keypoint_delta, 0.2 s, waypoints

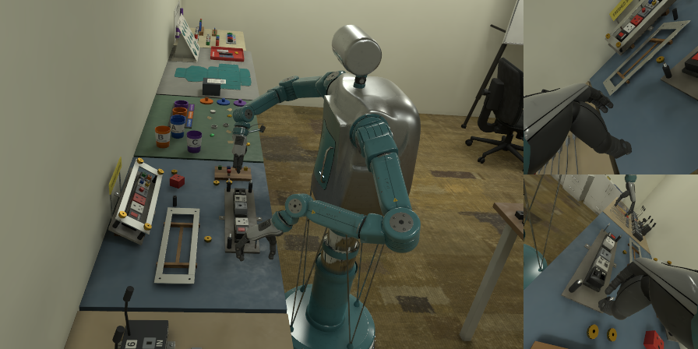R -8 922 1675, 1 100 0, -15 0 -99, 5, tips 16 32 123, 16 60 124, 6 44 74. L 67 901 1109, 0 100 0, 100 0 6, 73, tips 15 -3 124, 21 -91 126, 4 -91 125. Base. Camera 1023, 4 49 87, 100 -9 0

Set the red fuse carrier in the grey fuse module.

R481501543510501503489501495t499495501i499506501m500500501 L500500500t500500500i500500500m500500500 B500500500
